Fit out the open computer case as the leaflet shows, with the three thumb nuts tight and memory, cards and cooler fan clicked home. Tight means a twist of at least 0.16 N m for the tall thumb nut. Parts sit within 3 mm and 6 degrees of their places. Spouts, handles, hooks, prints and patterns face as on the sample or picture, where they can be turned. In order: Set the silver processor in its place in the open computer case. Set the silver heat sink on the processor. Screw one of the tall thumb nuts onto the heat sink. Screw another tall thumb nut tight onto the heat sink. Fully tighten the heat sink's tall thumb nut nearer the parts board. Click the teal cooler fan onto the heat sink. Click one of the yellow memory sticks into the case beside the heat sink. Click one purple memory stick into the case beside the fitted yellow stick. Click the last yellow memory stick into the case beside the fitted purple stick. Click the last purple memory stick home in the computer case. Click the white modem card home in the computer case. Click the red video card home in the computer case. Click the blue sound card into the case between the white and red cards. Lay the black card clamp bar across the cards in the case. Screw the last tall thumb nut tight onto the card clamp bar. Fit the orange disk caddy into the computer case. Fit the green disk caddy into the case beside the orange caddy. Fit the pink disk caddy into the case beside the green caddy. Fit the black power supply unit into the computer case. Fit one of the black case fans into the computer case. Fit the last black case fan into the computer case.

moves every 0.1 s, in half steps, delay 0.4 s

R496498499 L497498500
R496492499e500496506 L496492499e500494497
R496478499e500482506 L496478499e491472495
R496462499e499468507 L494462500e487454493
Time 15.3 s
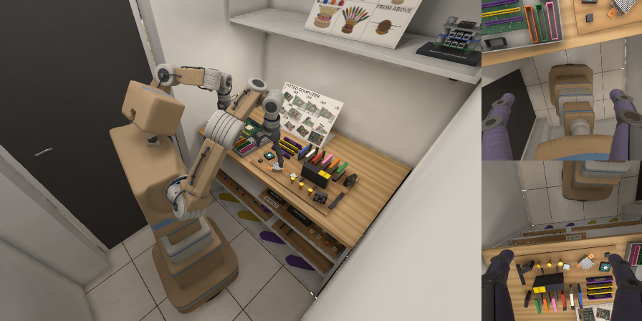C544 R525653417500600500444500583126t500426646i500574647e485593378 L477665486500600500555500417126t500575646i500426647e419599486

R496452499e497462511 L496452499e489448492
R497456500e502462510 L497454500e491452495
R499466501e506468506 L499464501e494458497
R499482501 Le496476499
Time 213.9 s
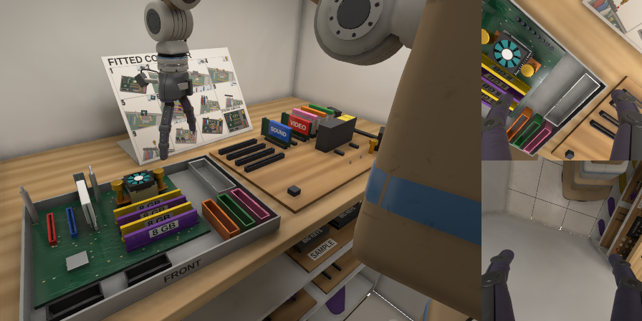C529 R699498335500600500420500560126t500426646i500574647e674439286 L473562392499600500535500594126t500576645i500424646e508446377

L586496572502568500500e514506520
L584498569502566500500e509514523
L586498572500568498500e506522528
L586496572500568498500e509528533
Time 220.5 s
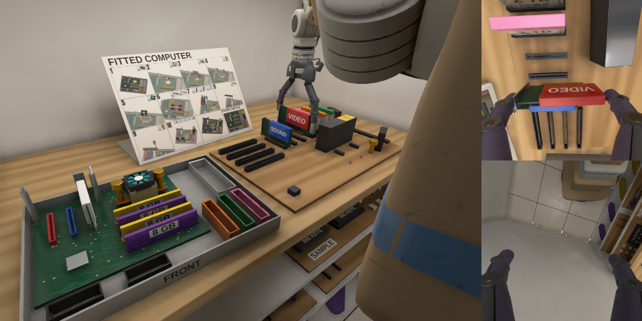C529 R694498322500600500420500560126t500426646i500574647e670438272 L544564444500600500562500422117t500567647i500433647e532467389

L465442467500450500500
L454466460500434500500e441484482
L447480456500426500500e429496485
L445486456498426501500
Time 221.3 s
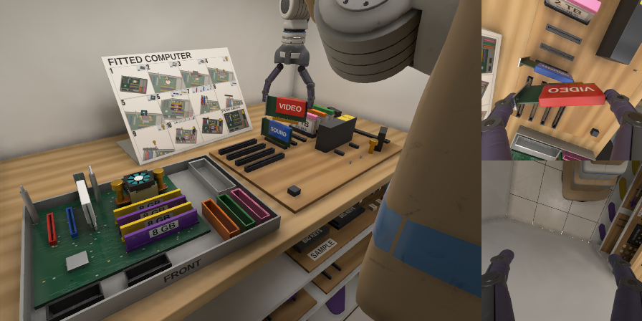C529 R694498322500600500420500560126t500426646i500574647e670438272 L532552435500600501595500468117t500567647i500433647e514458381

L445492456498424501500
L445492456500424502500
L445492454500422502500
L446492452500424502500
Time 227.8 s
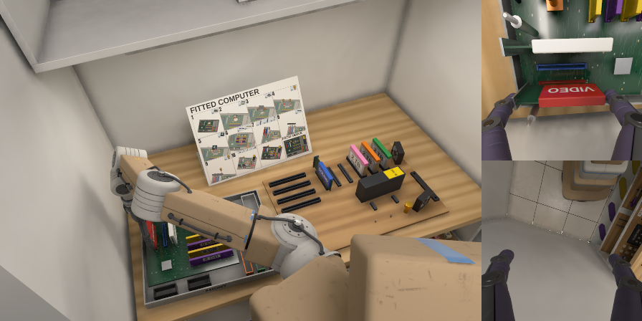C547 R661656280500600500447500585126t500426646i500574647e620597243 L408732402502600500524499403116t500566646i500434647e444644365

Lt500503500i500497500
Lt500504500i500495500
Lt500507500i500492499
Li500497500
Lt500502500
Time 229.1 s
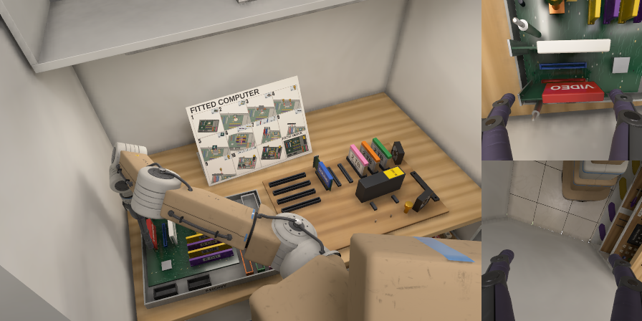C547 R661656280500600500447500585126t500426646i500574647e621597243 L409728402501600500524499403126t500574646i500427647e444640364

hold
hold
hold
hold
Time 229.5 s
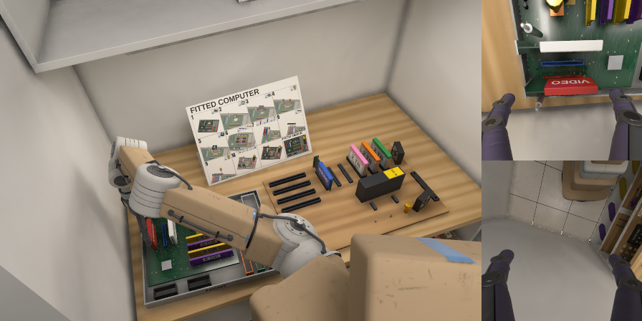C547 R661656280500600500447500585126t500426646i500574647e621597243 L409724402500600500524500403126t500574646i500427647e445638363

L501500496
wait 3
L519484505500512500500t500502499i500498499
L542472512500526500500
L571474520500542500500t500502499i500498499
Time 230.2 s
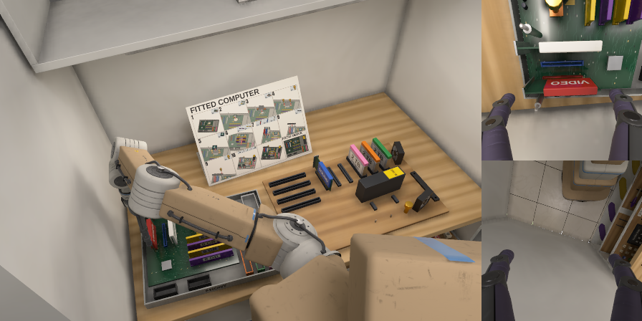C547 R661656280500600500447500585126t500426646i500574647e621597243 L409724402500600500524500403126t500574646i500427647e444639363

L593484530502556498500
L602492534500562498500
L606496534500566498500
L604498534500564498500
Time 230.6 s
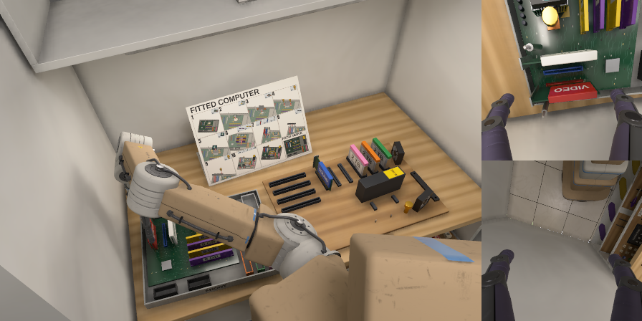C547 R661656280500600500447500585126t500426646i500574647e621597243 L418721405499600500505500400126t500576645i500425646e445634361

L604498534500564498500
L604498534500564498500
L604498534502564498500
L603498532502564498500
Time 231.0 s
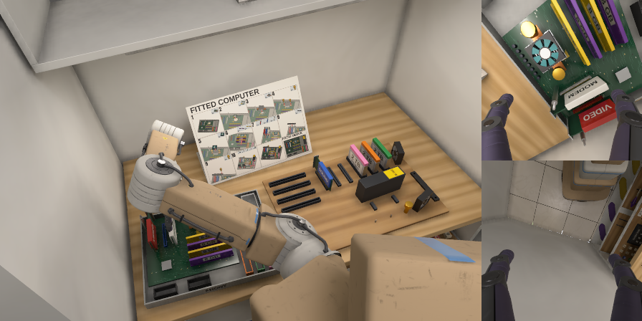C547 R661656280500600500447500585126t500426646i500574647e621597243 L440720413499600500458499409126t500576645i500424646e447630363

L603498532500564500500
L604498534500564500500
L602498534500562498500
L604496534500562498500
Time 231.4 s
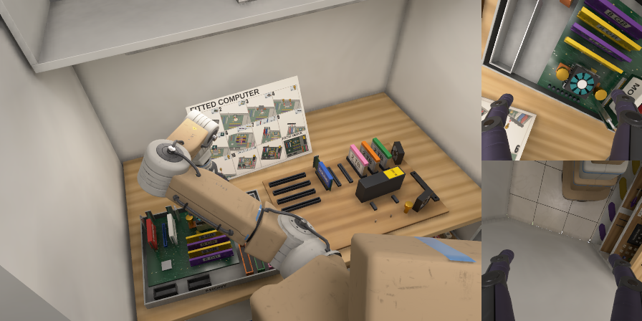C547 R661656280500600500447500585126t500426646i500574647e621597243 L463720421500600500420500439126t500576645i500424646e452629372

L602496534500564498500e557502561
L602498534502564498500e563502560
L604498534502564498500e569504559
L601496532502562500500e574510556
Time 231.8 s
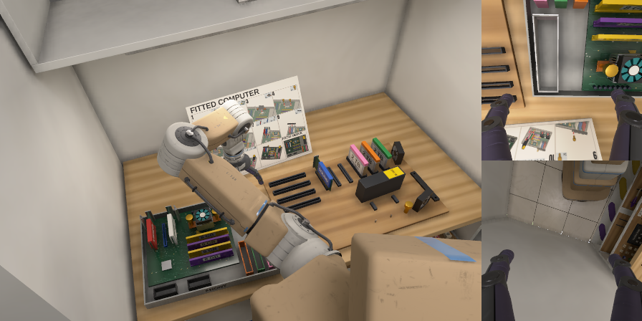C547 R661656280500600500447500585126t500426646i500574647e621597242 L486720429499600499401499484126t500576645i500424646e461630386

L603496532500564500500e582510551
L604496534500564498500e595496543
L602496534502562498500
L606496534502564498500
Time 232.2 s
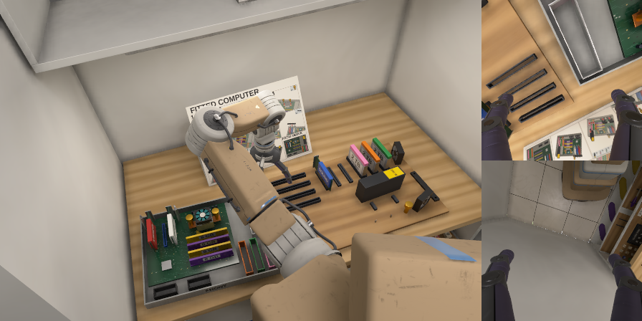C547 R661656280500600500447500585126t500426646i500574647e620597242 L508720437499600500405499531126t500576645i500424646e476631398

L605498532502564498500
L604502534502562498500
L595508531502558498500
L571514520502544498500
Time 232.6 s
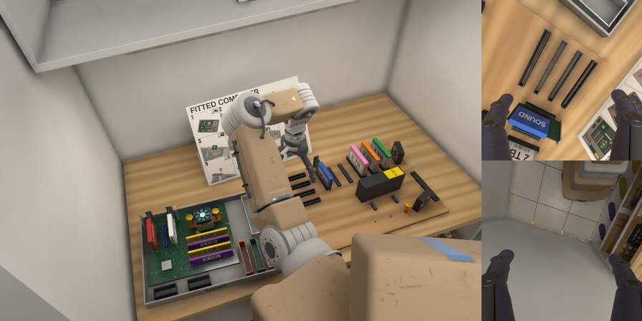C547 R661656280500600500447500585126t500426646i500574647e620597242 L531721445499600499431500572126t500576645i500424646e499628406

L544516512502528498500
L517508506502512498500
L504500499
hold
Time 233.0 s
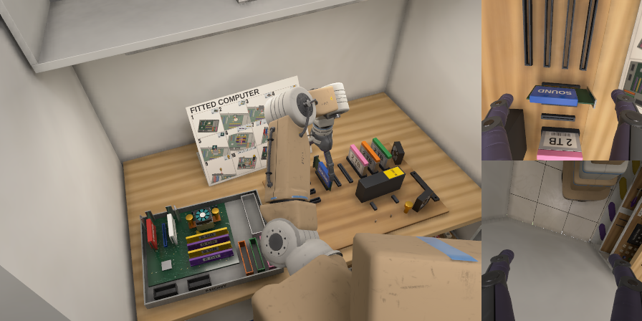C547 R661656280500600500447500585126t500426646i500574647e620597242 L550724452499600499465501594126t500576645i500424646e521630407

hold
hold
hold
L498494498
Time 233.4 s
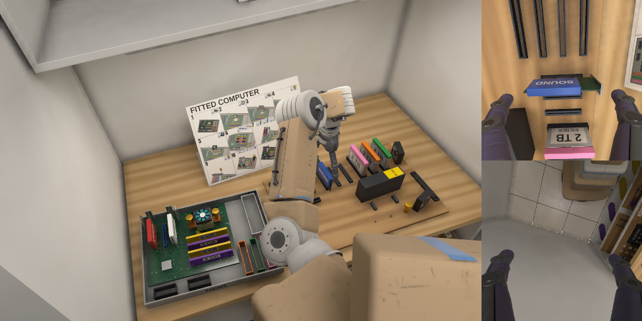C547 R661656280500600500447500585126t500426646i500574647e620597242 L553725453500600499470501596126t500576645i500424646e523631407

L496494499
hold
hold
hold
L497504496
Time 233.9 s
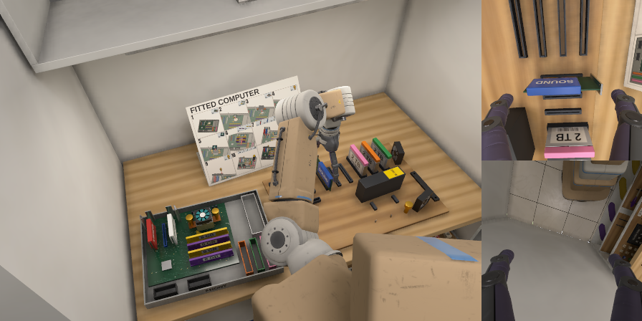C547 R661656280500600500447500585126t500426646i500574647e620597242 L553725453500600500470500595126t500576645i500424646e523631407

L497514496
L497520496
L499520496
L499520496
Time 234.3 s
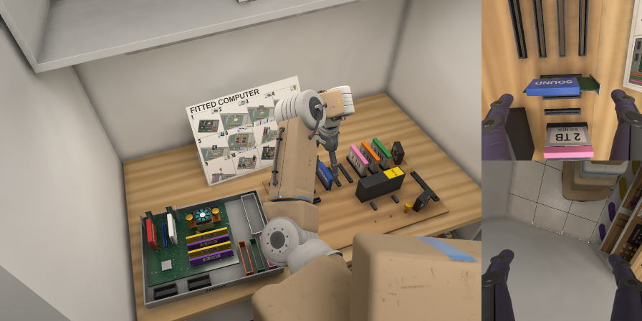C547 R661656280500600500447500585126t500426646i500574647e620597242 L552726453500600500470500595126t500576645i500424646e523632408

L499516496
L497508496
hold
hold
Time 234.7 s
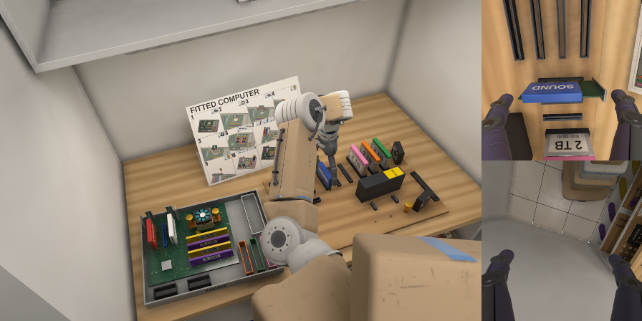C547 R661656280500600500447500585126t500426646i500574647e620597242 L552731453500600499470500595126t500576645i500424646e524634409

hold
Lt500493501i500505501
hold
Lt500494501i500506501
Lt500496500i500505500
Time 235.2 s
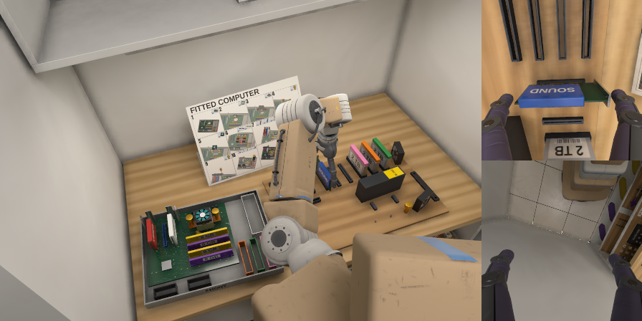C547 R661656280500600500447500585126t500426646i500574647e620597242 L552732453500600500470500595126t500576645i500425646e523635409

Li500505500
Lt500499501i500504501
Lt500492503i500515504
L499496496t500483504i500526505
L499488496t500480504i500530504
L500474498t500480503i500530503
L485456492t500480503
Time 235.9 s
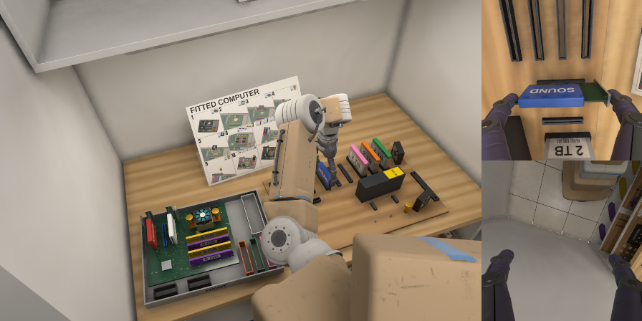C547 R661656280500600500447500585126t500426646i500574647e620597242 L552732453500600500470500595121t500569646i500432646e523635409

L459442481i500530503
L432446473t500482502i500528502
L411458466500502500500e408474491
L400470461e395486486
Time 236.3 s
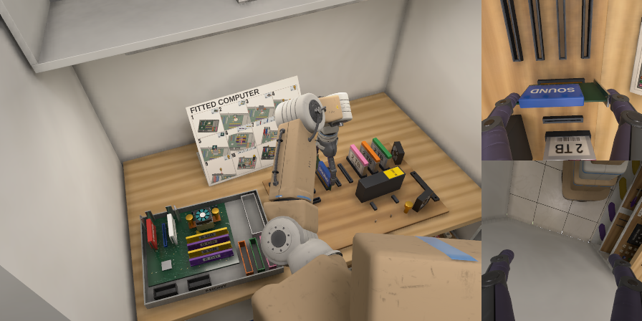C547 R661656280500600500447500585126t500426646i500574647e620597242 L552729453500600500471500596112t500565648i500436648e522632408

L398478460e402492479
L396480460
L398480460500502502500
L398480460
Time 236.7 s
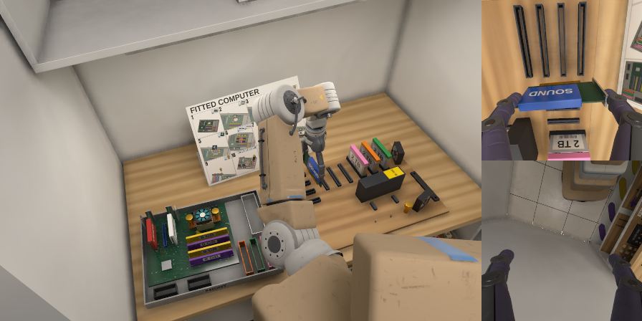C547 R661656280500600500447500585126t500426646i500574647e620597242 L536719447501600500471500596112t500564647i500436648e501625405

L393480458
L395480458498502502500
L395478458
L396478460
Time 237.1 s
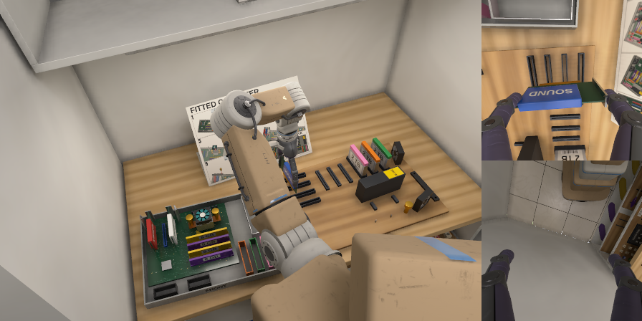C547 R661656280500600500447500585126t500426646i500574647e620597243 L515716439501600501472500596112t500564647i500436648e479625397

L398480462
L398480460500502502500
L398478460
L398478460
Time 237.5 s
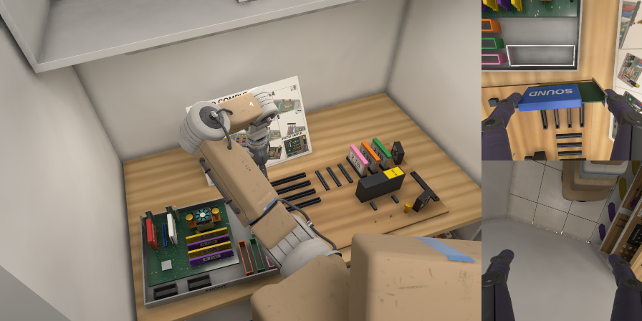C547 R661656280500600500447500585126t500426646i500574647e620597243 L492712431501600500473500596112t500564647i500436648e466620383

L398478462498502502500
L398480464
L398480462
L400480461
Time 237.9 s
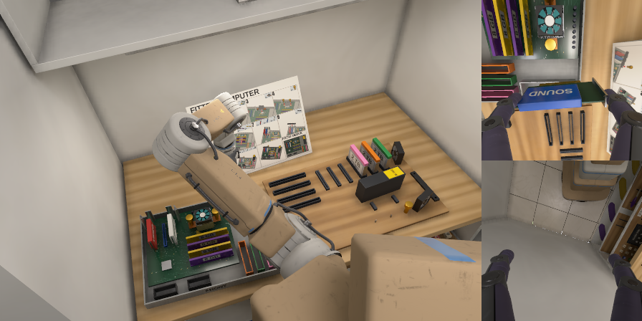C547 R661656280500600500447500585126t500426646i500574647e620597243 L470708423500600501474500597112t500564647i500436648e460616370

L400478461500502500500
L398486460
L400502461500502502500
L413530468
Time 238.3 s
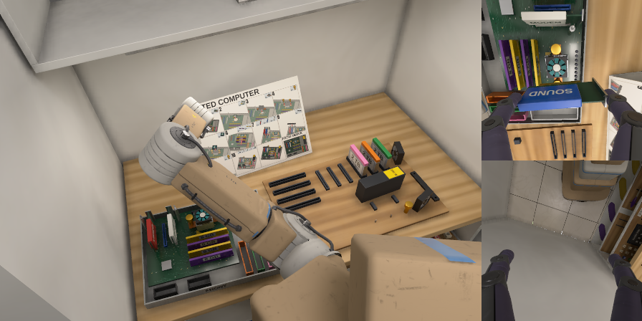C547 R661656280500600500447500585126t500426646i500574647e620597243 L448705415500600500475500597112t500564647i500436648e458614362

L432560473
L453580480
L472590490
L489574495
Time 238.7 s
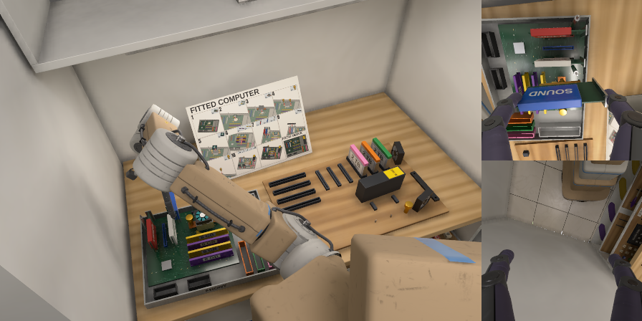C547 R661656280500600500447500585126t500426646i500574647e620597243 L426704407501600500476500597112t500564647i500436648e455617361

L497548496
L499520496
hold
hold
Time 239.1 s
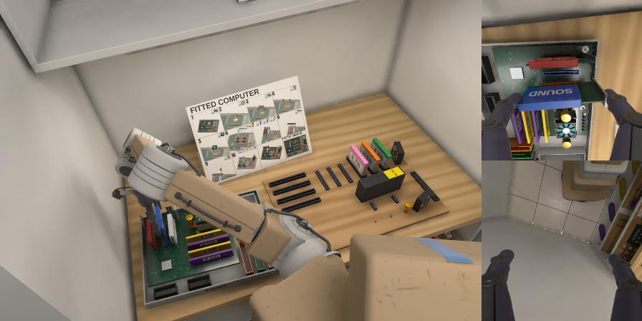C547 R661656280500600500447500585126t500426646i500574647e620597243 L417722404501600500477500597112t500564647i500436648e449628363

hold
hold
L500498498
L502498498
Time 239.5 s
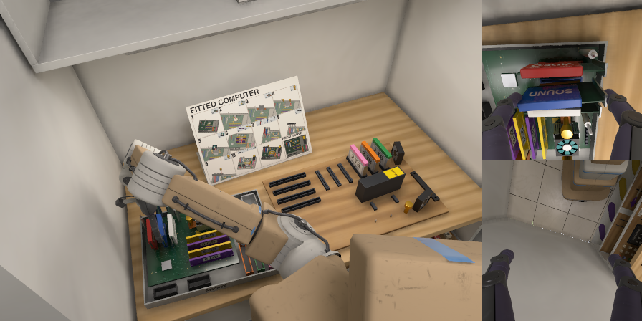C547 R661656280500600500447500585126t500426646i500574647e620597243 L416727404500600500476500597112t500564647i500436648e448629363

hold
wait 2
L492498499501508494500t500470502i500547499
L486500502500512488500t500458499i500564491
L490502501501508492500t500457499i500565491
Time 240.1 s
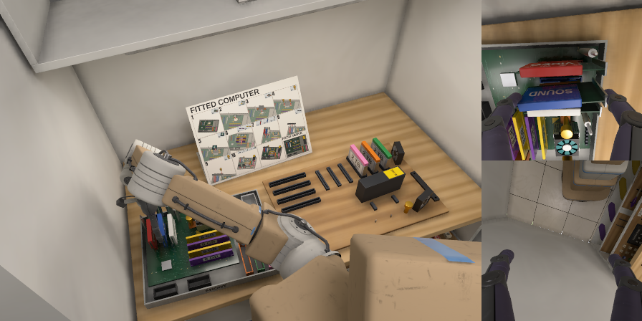C547 R661656280500600500447500585126t500426646i500574647e620597243 L417727404500600500477500597112t500564647i500436648e448630363

L498502500t500456497i500566488
L499502496t500470487i500538475
L499506496t500474485i500520484
L500506498t500532502i500486511
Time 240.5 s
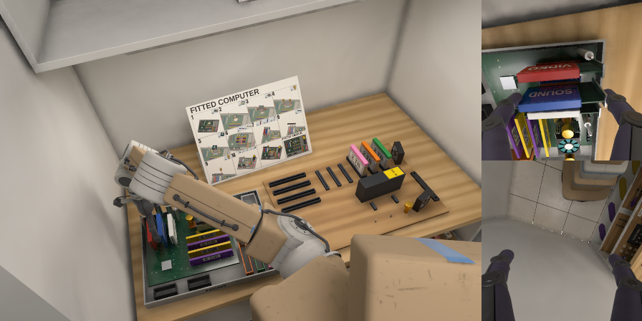C547 R661656280500600500447500585126t500426646i500574647e620597243 L415728405505600500482501598039t500534649i500478647e448632366

L500502498t500525504i500485513
Lt500523504
Li500497504
Lt500511500i500502501
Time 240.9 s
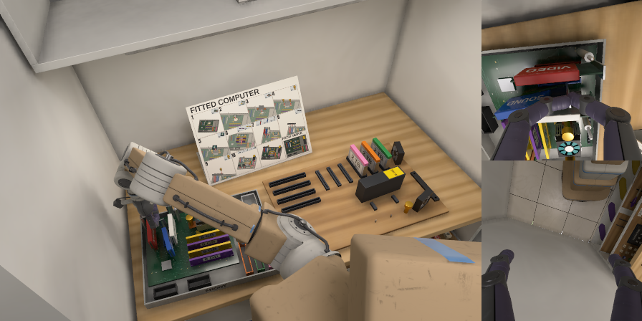C547 R661656280500600500447500585126t500426646i500574647e620597243 L415729404505600500482501598000t500517642i500503635e448633366

Lt500511500i500504500
Li500505500
Lt500481498i500517491
Lt500463493i500533476
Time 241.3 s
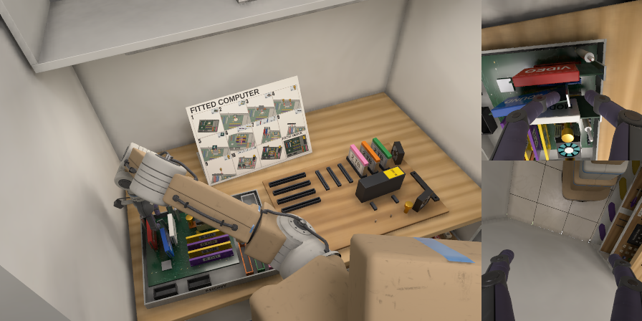C547 R661656280500600500447500585126t500426646i500574647e620597243 L415729404505600500482501598034t500542646i500491646e448633366

Lt500495500i500499501
Lt500498502i500486508
Lt500500503
L500492498t500496501
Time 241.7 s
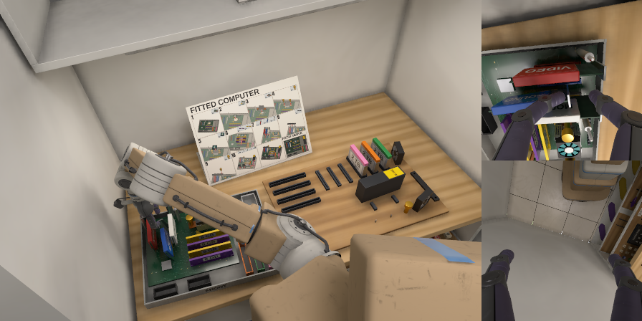C547 R661656280500600500447500585126t500426646i500574647e620597243 L415729404505600500482501598006t500530644i500508638e448633366

L502484498500500498500t500495500
L502484498t500494500
hold
L500496498t500494500
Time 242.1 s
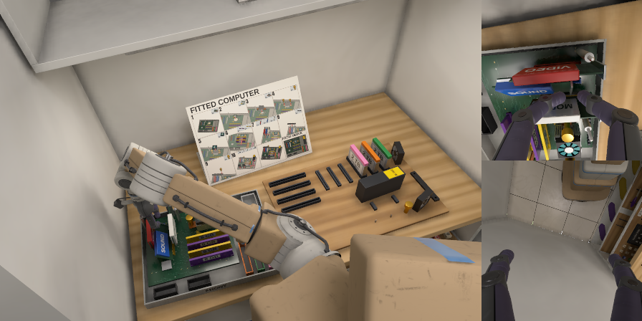C547 R661656280500600500447500585126t500426646i500574647e620597243 L415729405505600500482501598015t500528646i500496646e448633366

Lt500494500
Lt500494500
Lt500494500
Lt500494500
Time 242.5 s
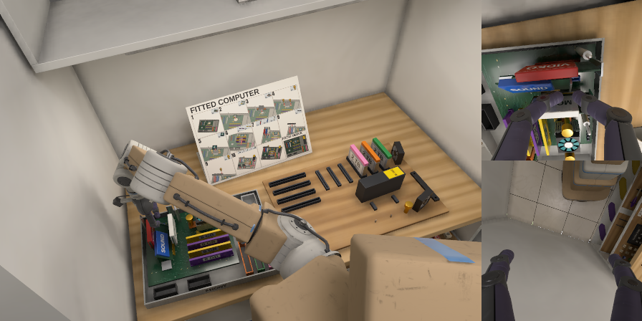C547 R661656280500600500447500585126t500426646i500574647e620597243 L415727405506600500482501598010t500521646i500494646e448632366

Lt500498500i500494501
L501492490t500512500i500481501
L501486480t500525500i500470500
L500488474502498502500t500533500i500463500
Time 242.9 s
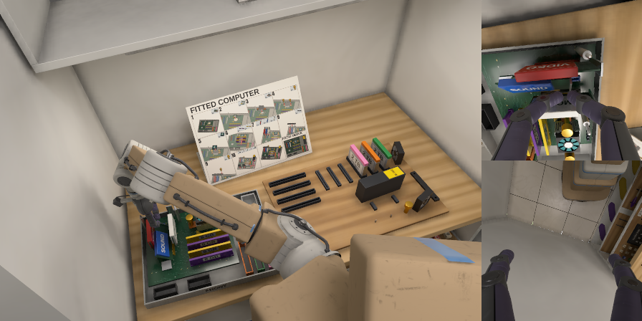C547 R661656280500600500447500585126t500426646i500574647e620597243 L415727405506600500482501598003t500514646i500494646e448632366

L500492472503496504500t500536499i500460499
L502496469505494505500t500537499i500460499
L502498469505494507500t500528499i500468498
L498500474505494507500t500515499e507476479
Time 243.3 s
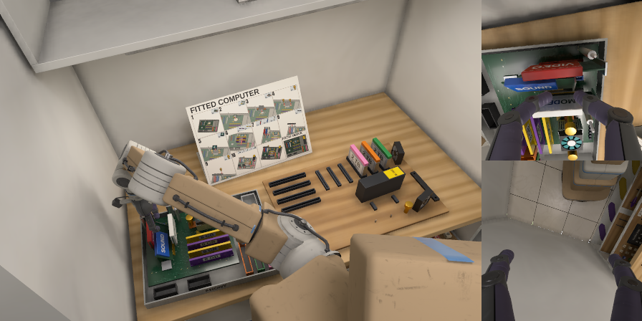C547 R661656280500600500447500585126t500426646i500574647e620597243 L415726402505600501482500598051t500536647i500468647e448630362

L500500474505494507500t500508498e525456507
L503498477503496504500e524462513
Lt500502499e511484509
hold
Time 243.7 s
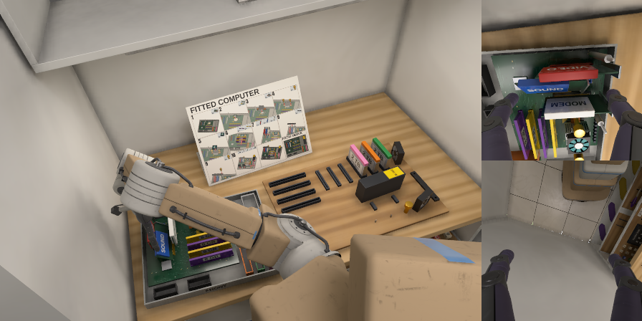C547 R661656280500600500447500585126t500426646i500574647e620597243 L415726396500600504477496597126t500574646i500426646e448626355

hold
L498510498496502499500
L498524498492502497500
L498530498494502497500
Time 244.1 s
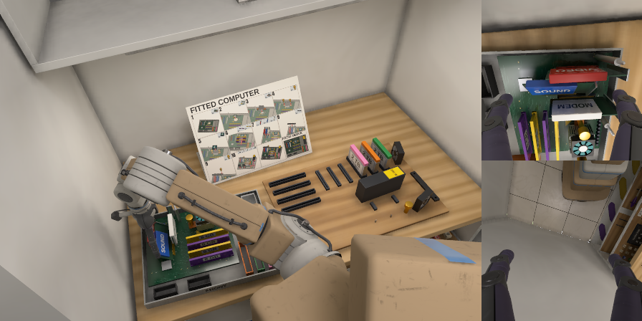C547 R661656280500600500447500585126t500426646i500574647e620597243 L416726393498600505476495597126t500577645i500424646e451620357

L499528496
L499526496
L499524496
L500514498
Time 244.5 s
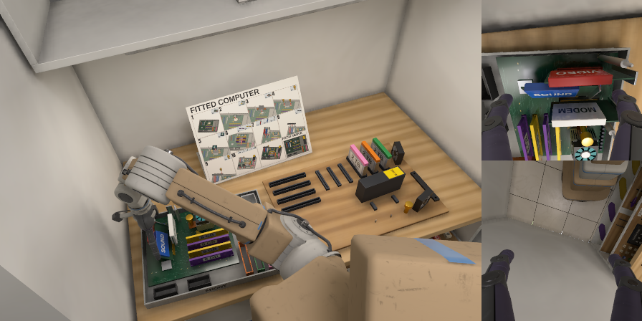C547 R661656280500600500447500585126t500426646i500574647e620597243 L415731393500600501477499597126t500577645i500424646e450624361

hold
hold
hold
L500498498t500492501i500507501
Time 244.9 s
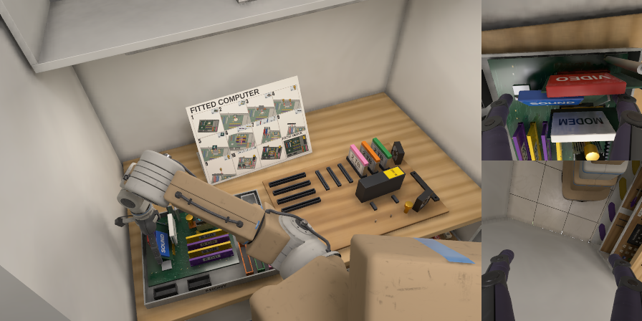C547 R661656280500600500447500585126t500426646i500574647e620597243 L415736393500600501477499597126t500577645i500424646e448628361

L500500498
Lt500493501i500505501
Lt500496501i500505500
Lt500497500
Lt500498500i500499500
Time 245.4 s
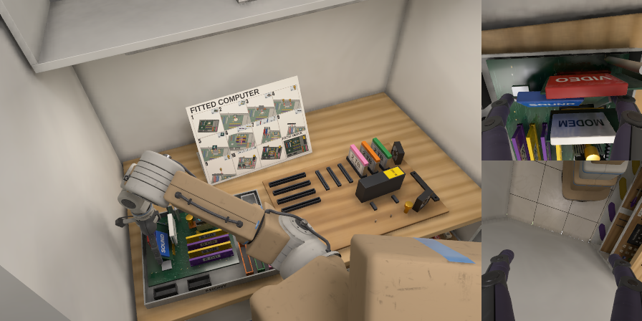C547 R661656280500600500447500585126t500426646i500574647e620597243 L415736393500600501477499597125t500571646i500429647e448628362

Lt500497501i500506502
L502494498501500504500t500493503i500514504
L502492498499500508500t500490503i500521504
L504488499496500515500
L506484501495500521500t500488502
L506482503494500529500
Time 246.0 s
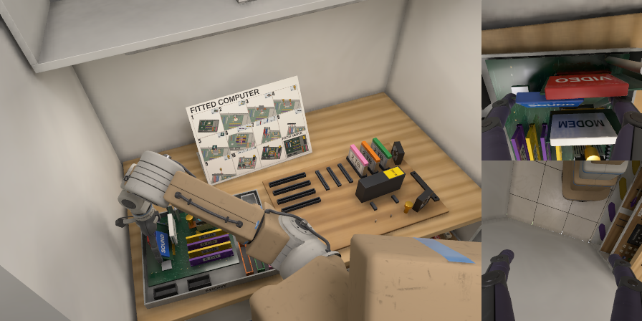C547 R661656280500600500447500585126t500426646i500574647e620597243 L415736393500600501477499597120t500568646i500431647e448628361

L507480507492500533500
L508480511491498534500
L506480515491498536500
L504482518493500535500
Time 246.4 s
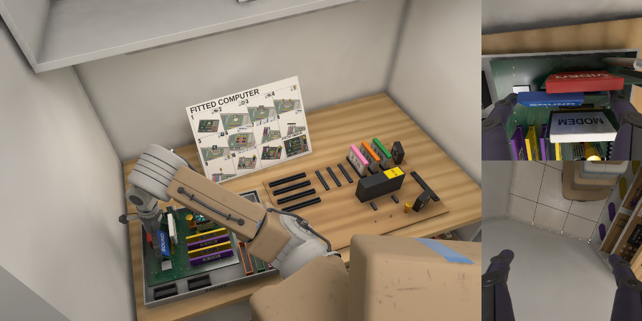C547 R661656280500600500447500585126t500426646i500574647e620597243 L416734394486599498477499597118t500567646i500433647e452623365

L505484520493500535500
L503488522492500533500
L501492524492498529500
L503498520494498527500
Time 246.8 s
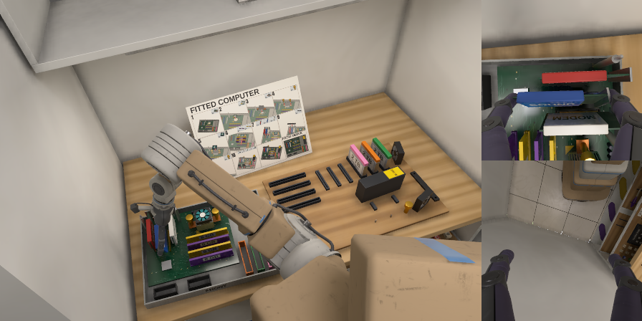C547 R661656280500600500447500585126t500426646i500574647e620597243 L417730397461592492477499597118t500567646i500432647e459620375

L502502514495500523500
L501502506498500514500
hold
hold
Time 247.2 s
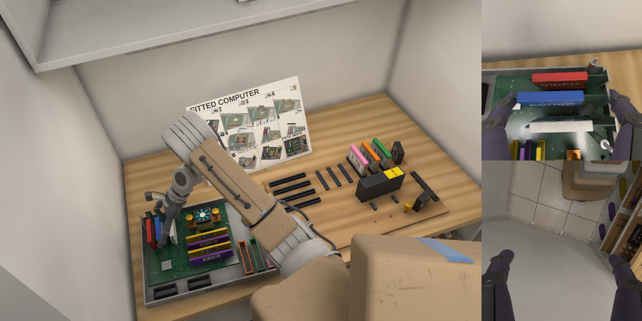C547 R661656280500600500447500585126t500426646i500574647e620597243 L417728402440579486476499597118t500567646i500433647e466625387

hold
L500500498t500486503i500523504
L500502498498500500500t500479503i500533503
L498506498t500478503i500535503
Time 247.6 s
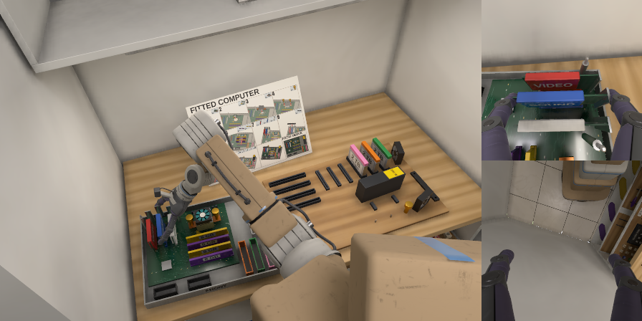C547 R661656280500600500447500585126t500426646i500574647e620597243 L417729404434573485476498597118t500567646i500432647e467628391

L500508498t500477503i500536503
L499508496
L499508496
hold
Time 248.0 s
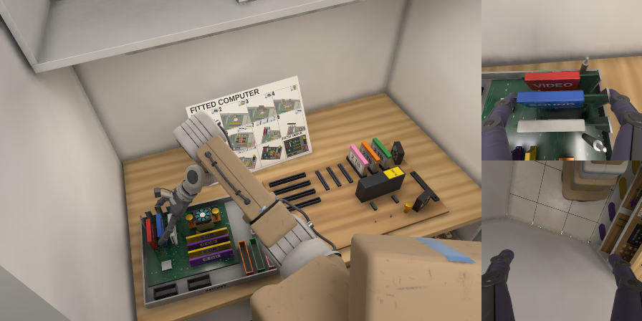C547 R661656280500600500447500585126t500426646i500574647e620597243 L417729404434573485476499597117t500567646i500433647e467629391

hold
hold
L502506498t500465502i500553499
L502508498t500455500i500567493
